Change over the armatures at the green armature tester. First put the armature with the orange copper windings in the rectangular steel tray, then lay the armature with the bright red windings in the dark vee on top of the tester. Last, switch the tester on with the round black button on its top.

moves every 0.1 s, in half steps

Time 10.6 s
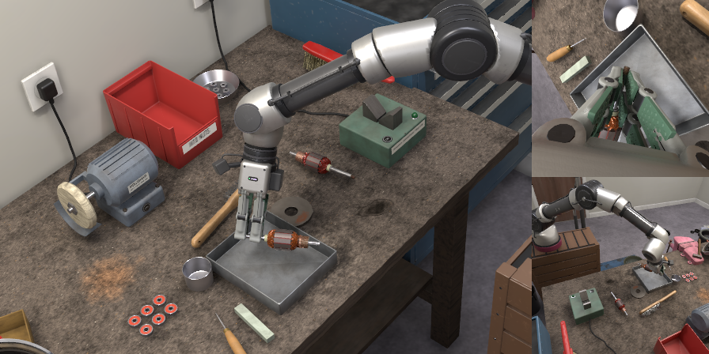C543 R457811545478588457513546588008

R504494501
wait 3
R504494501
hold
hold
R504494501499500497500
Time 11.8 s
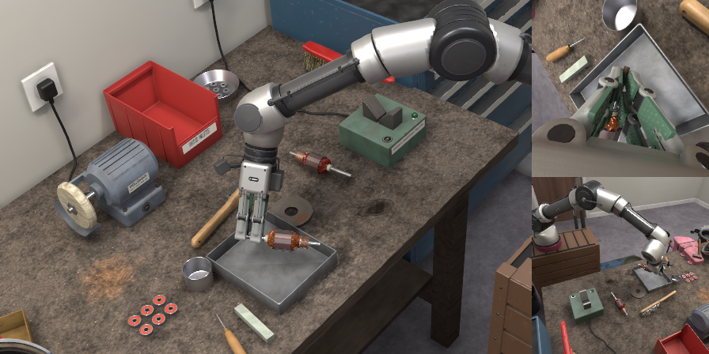C543 R457812546478587457513547587008

R497530503
R499536504
R499534504
R501530503
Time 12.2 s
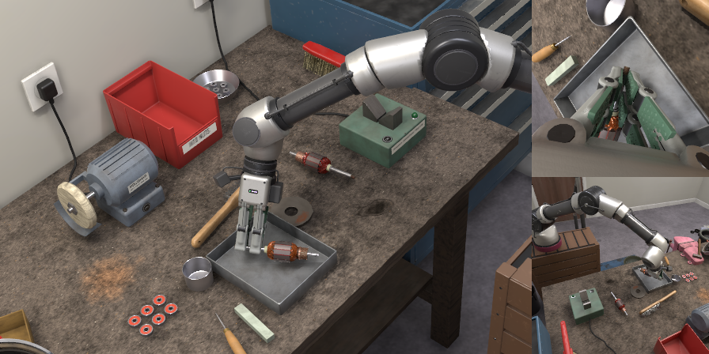C543 R456820546478587457513547587008

R504520501
R504512499
R503508499498500499520
hold
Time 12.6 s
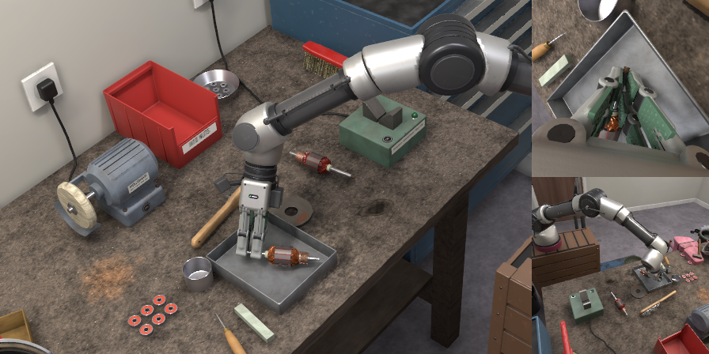C543 R456823546479587456513548587008

hold
R504502499501500503500
hold
hold
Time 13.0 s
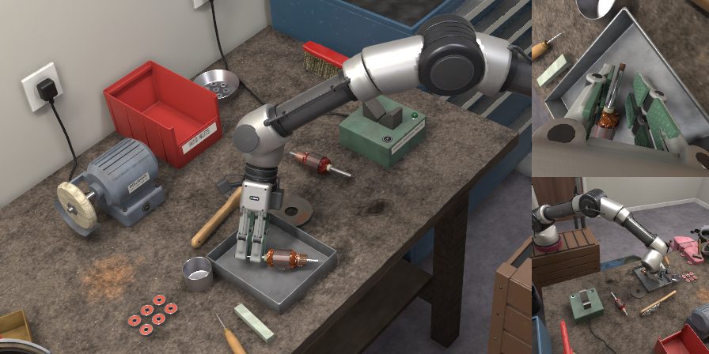C543 R456824546478587456513547587028

hold
hold
hold
R506476506
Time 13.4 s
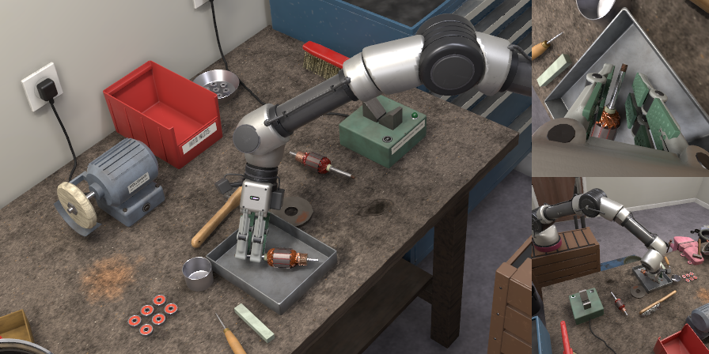C543 R456824546478587456513547587028

R510454514
R513432524504504501500
R515420529506508502500
R523412536511512506500
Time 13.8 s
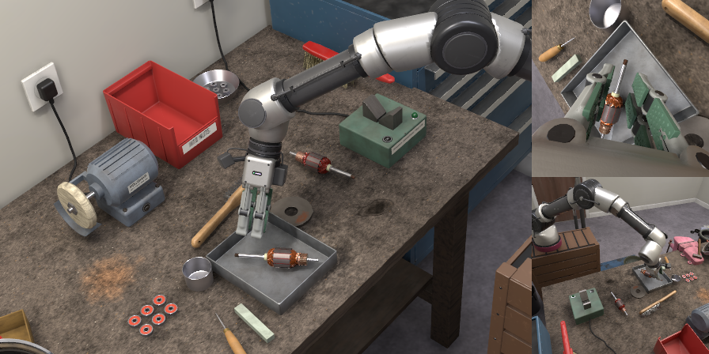C543 R458812551476588459515546588028

R533414548514516507540
R546428559518520509540
R556446569519522507540
R564464576517520506540
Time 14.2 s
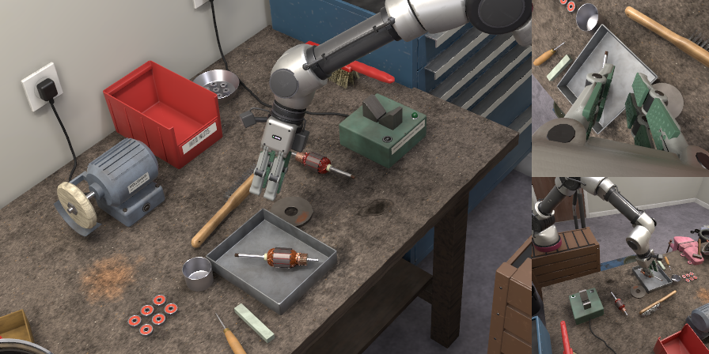C543 R468796565464590475526536590028

R569476580515520505540
R571486581510520502540
R571492581504518499523
R571498579497516497500
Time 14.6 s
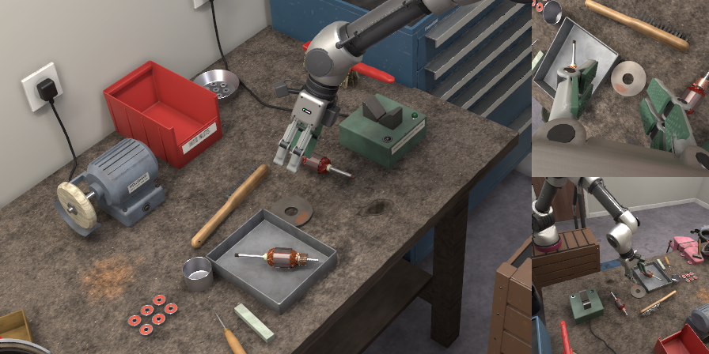C543 R483794582460590484537532587068

R571500579491516495500
R569504578487514495500
R568508578483510494500
R563512572481508495500
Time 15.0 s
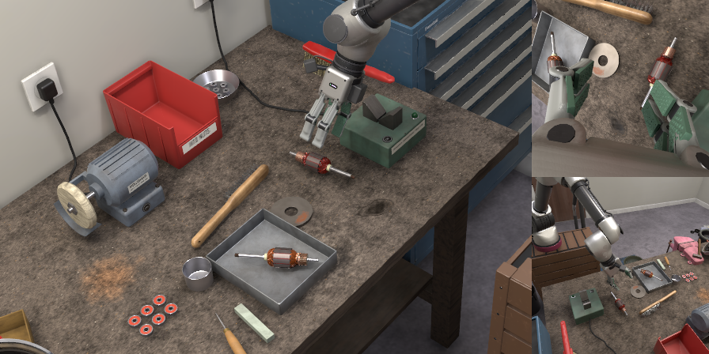C543 R498795599461589478546540579077

R556518563482506496500
R549524554486504497500
R539524544488504498500
R532522535
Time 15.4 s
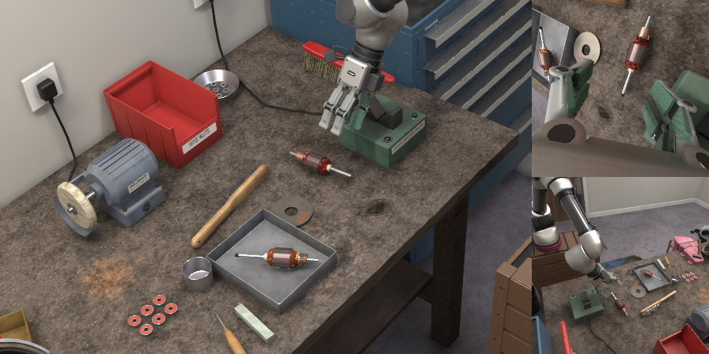C543 R506800609461588471550546573077

R526518527496502499500
R516508514
hold
hold
hold
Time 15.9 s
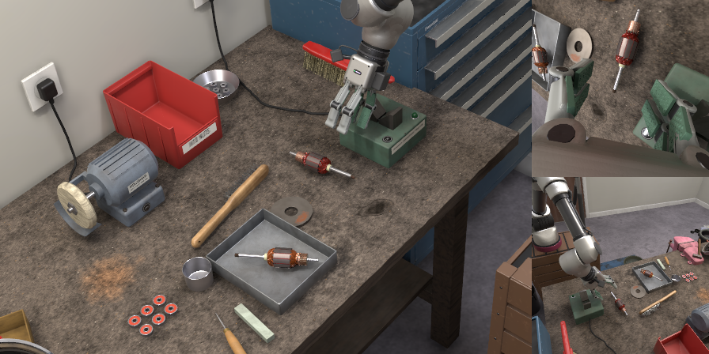C543 R510803612462587470551547572077

hold
R501498498
R499498497
hold
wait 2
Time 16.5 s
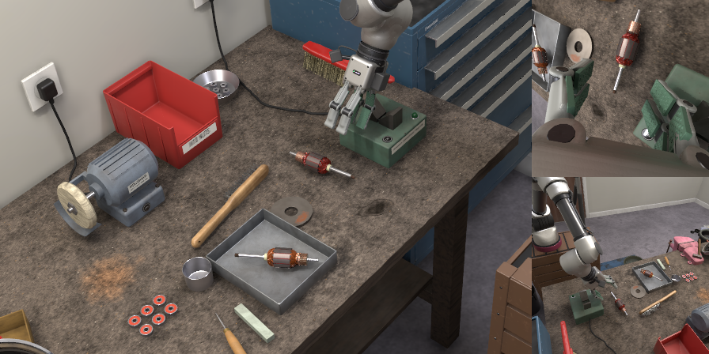C543 R509803612462587470551547572077

R504512489497498497460
R506530477496496492460
R505548468493494489460
R502554465491492488460
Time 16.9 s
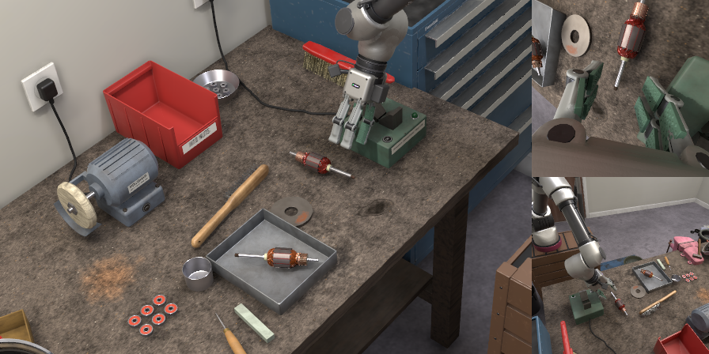C543 R510811607468588465551547572043

R496556469493492491470
R491550473496496494500
R489542477
R490534481
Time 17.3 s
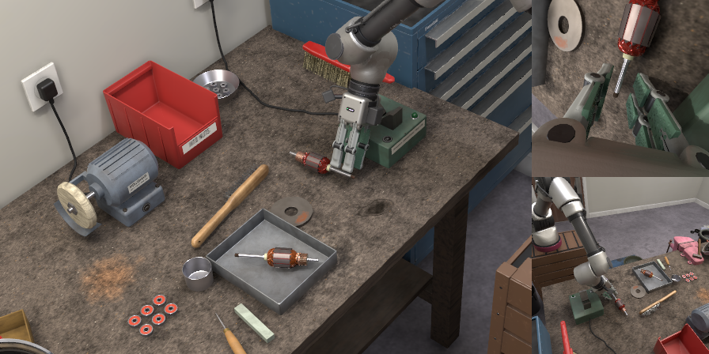C543 R508822602473588462551547572026

R494524487500500500500
R495516490
R498508495
hold
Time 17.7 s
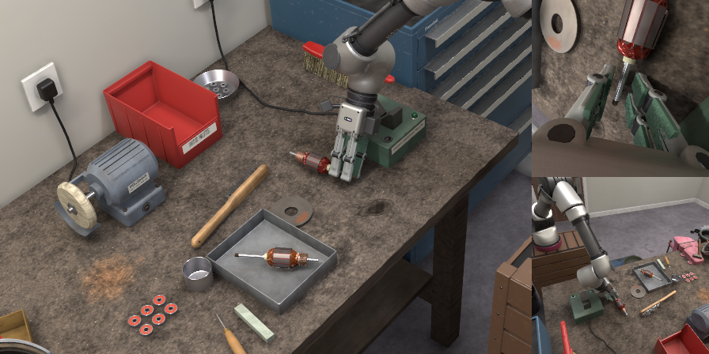C543 R507825600473588461551547572026

hold
R503496499500500500474
hold
hold
hold
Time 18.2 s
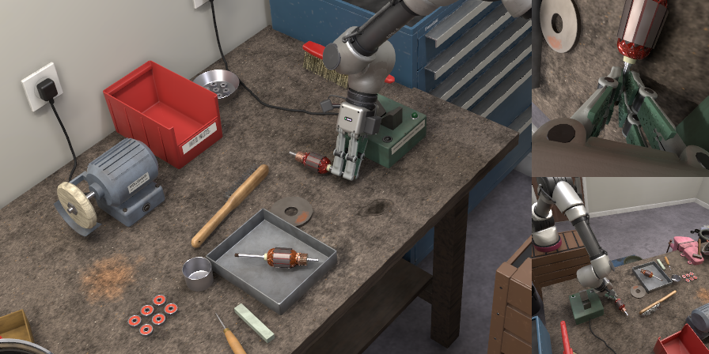C543 R507825600473588461551547572007

R500496500
hold
hold
R503490499
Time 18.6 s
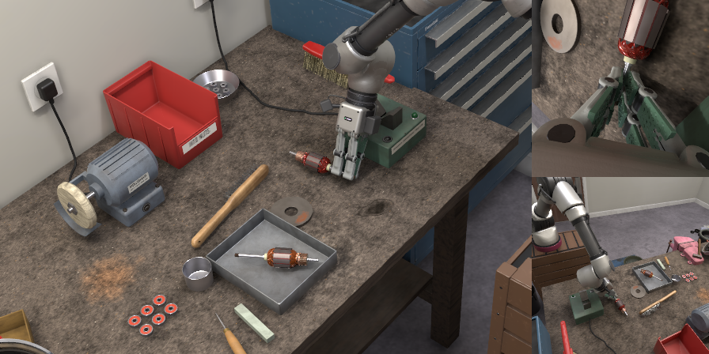C543 R507825600473588461551547572007

R503480499
R500464500
R500450500
R500436500
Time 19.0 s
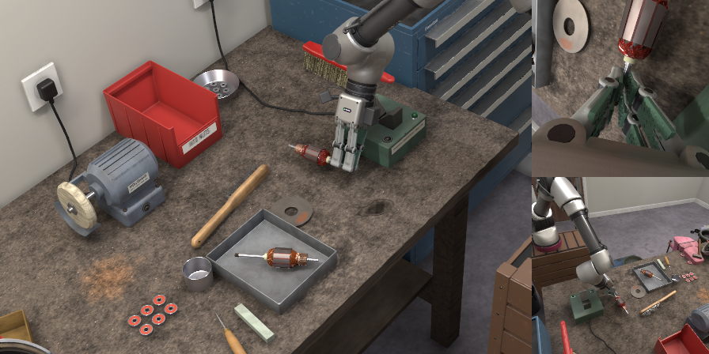C543 R507819600474588461551547572007

R503432499
R503454499
hold
R500494500
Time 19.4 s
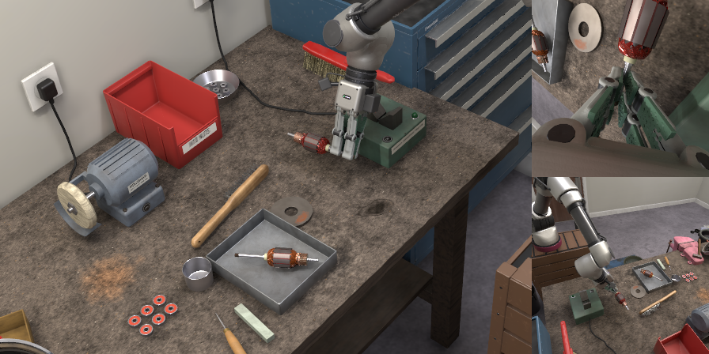C543 R507811600474588461551547572007

hold
hold
hold
R502484501503514503500
R502474501503528503500
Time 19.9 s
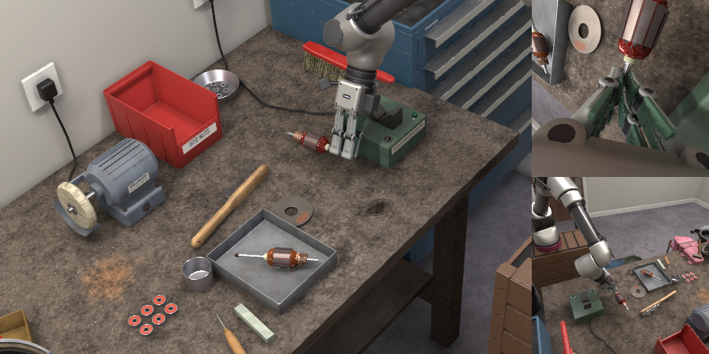C543 R507811601473588462552547571007

R502470501503534503500
R503474503504536501500
R506476506504536501500
R507478509504534501500
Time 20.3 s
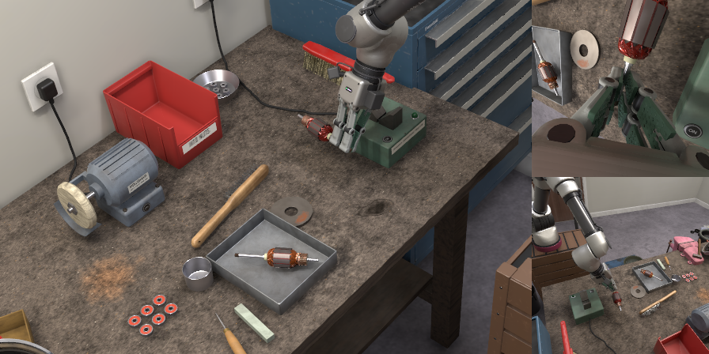C543 R507805601463589473571546554007

R509482510504534499500
R509484510504534499500
R509484510504534499500
R509484510503534499500
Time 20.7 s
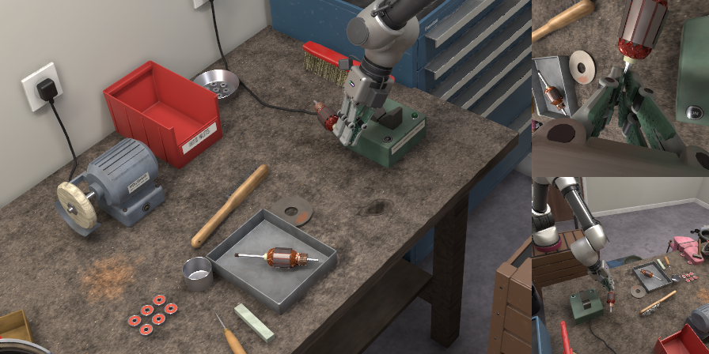C543 R509803604459590484581545537007

R509484510503534497500
R511488510503534497500
R511486510503536497500
R511486510503536497500
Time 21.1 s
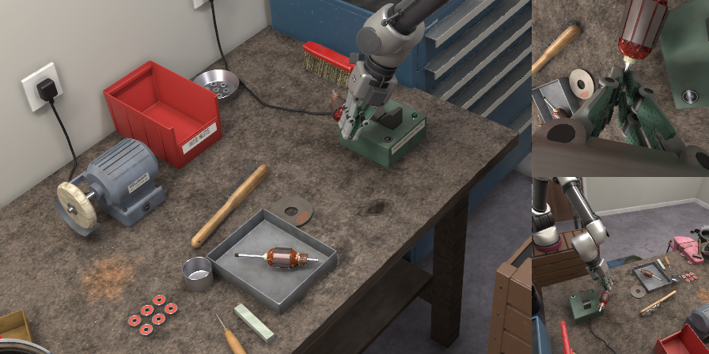C543 R511801606458591497590542512007

R511486510504534495500
R511488510504534495500
R511488510501534496500
R509486510501534496500
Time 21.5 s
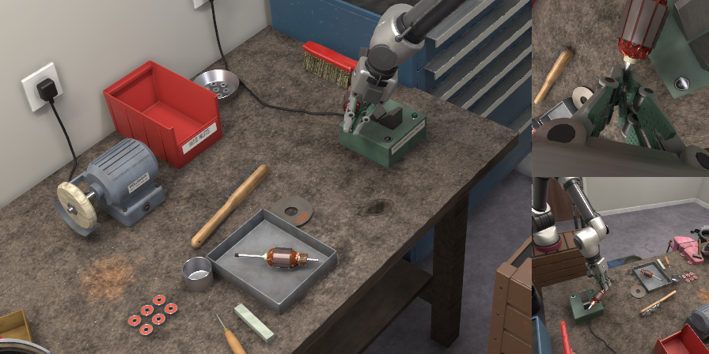C543 R512799609462592507591539488007

R512486513500534494500
R512486513499534496500
R512486513499534496500
R513486511498534495500
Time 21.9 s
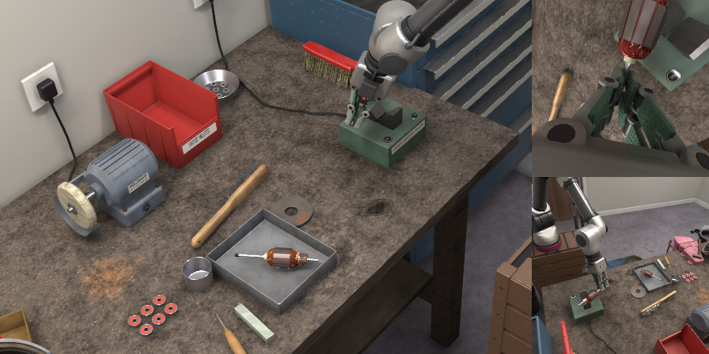C543 R515797611468594514587535464007

R515484512498534495500
R514484514498534495500
R515482516498534495500
R515484516497532497500
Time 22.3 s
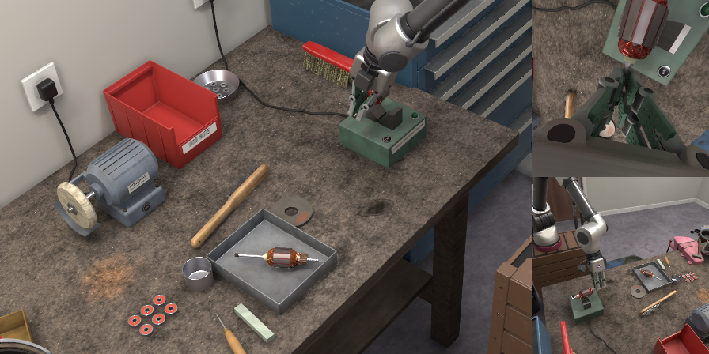C543 R517795614476595518575530442007

R509486510499520497500
hold
R503496499
hold
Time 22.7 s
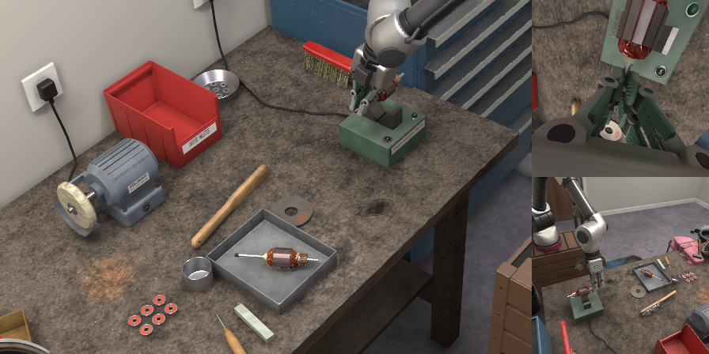C543 R518793616478596519570529435007

hold
hold
R502514501501500496500
R500534500
R500544500501500496500
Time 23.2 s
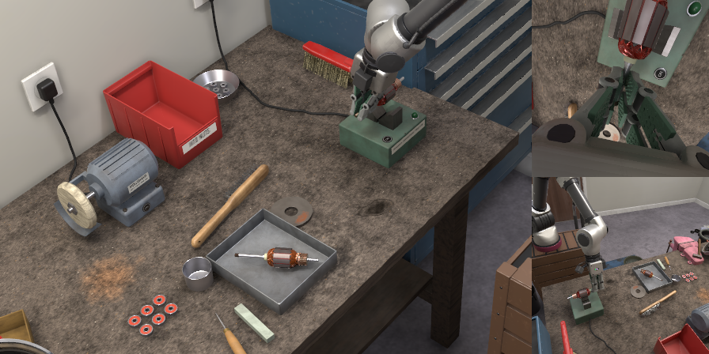C543 R518798616479596518571528435007

R503538499
R503526499
R503518499502500501521
hold
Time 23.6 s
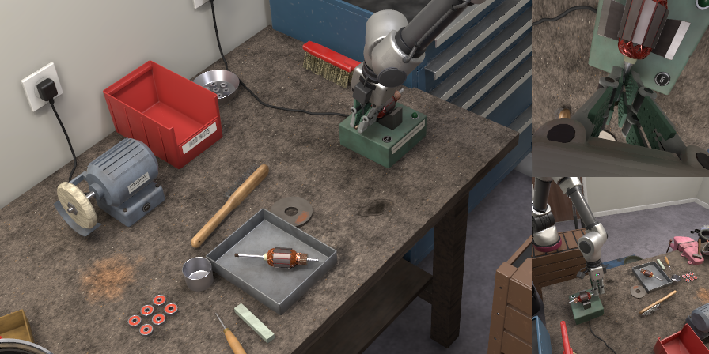C543 R518805616479596519571528435007

R504500499
hold
hold
hold
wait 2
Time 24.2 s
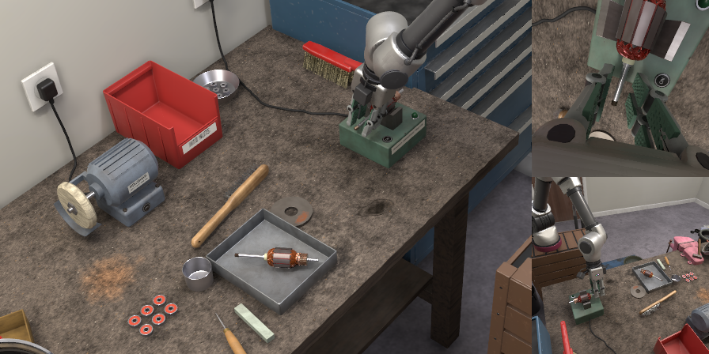C543 R518805616480596519571528435028

R506478494
R510456489497500501472
R519440483493498508500
R525440479486494514500
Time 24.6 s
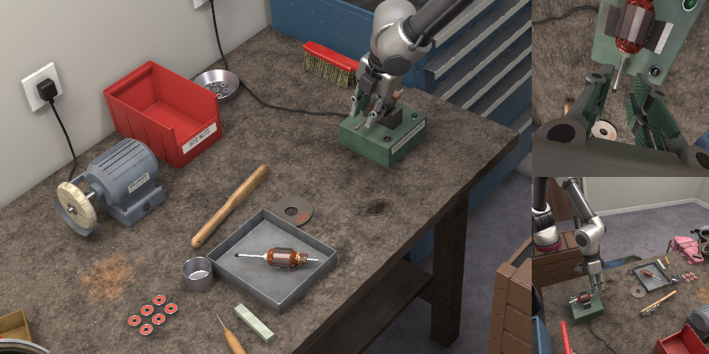C543 R521796614476596516570529435028

R536462472481492518500
R539494469477490523500
R530528477478490524500
R515550488479490522500
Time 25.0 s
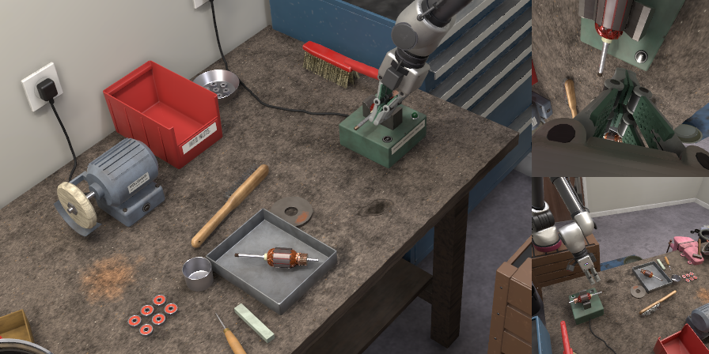C543 R527796609461592502570530435000

R503556497486494514500
R500548500
R501536498497498501500
R503526499
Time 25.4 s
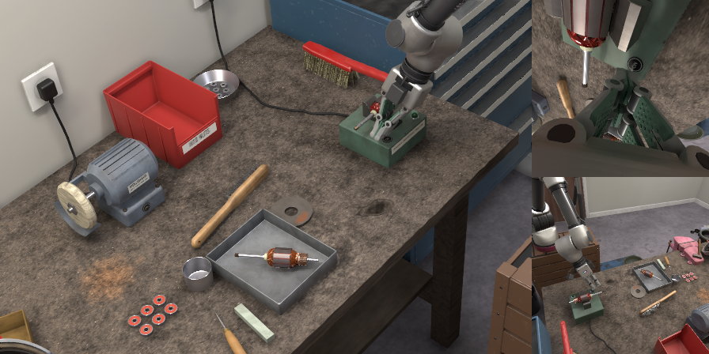C543 R528808609456590495570531436000

R503514499
hold
hold
hold
R500500500
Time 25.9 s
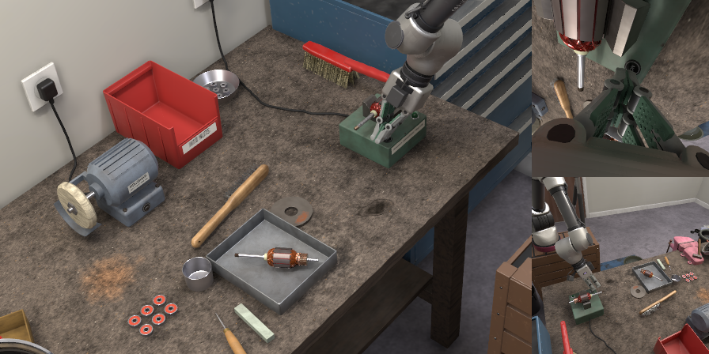C543 R528809609456590495570531436000

R500504500
R501508498
R503508499
R503508499
